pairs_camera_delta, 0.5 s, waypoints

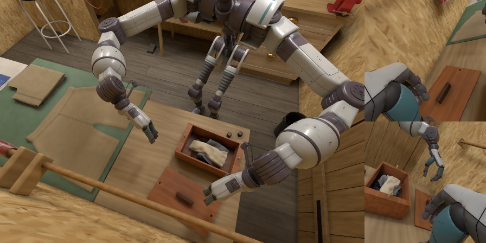R -157 54 801, 15 62 77, 68 50 -54, 52, tips 21 22 153, 30 94 155, 6 94 154. L 133 277 684, -10 50 86, 88 -36 32, 36, tips 21 -30 153, 30 -86 154, 6 -87 155. Camera 1690, 2 -48 -88

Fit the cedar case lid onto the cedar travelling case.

R: position x=+0 y=+0 z=+0 rotation rx=+0.0 ry=+0.0 rz=+0.1 grip=-1 thumb thumb_x=+0 thumb_y=+0 thumb_z=+0 | L: position x=-116 y=+60 z=+78 rotation rx=+3.6 ry=-11.8 rz=-29.9 grip=+1 thumb thumb_x=+0 thumb_y=+0 thumb_z=+0 index index_x=+0 index_y=+0 index_z=+0 middle middle_x=+0 middle_y=+0 middle_z=+0
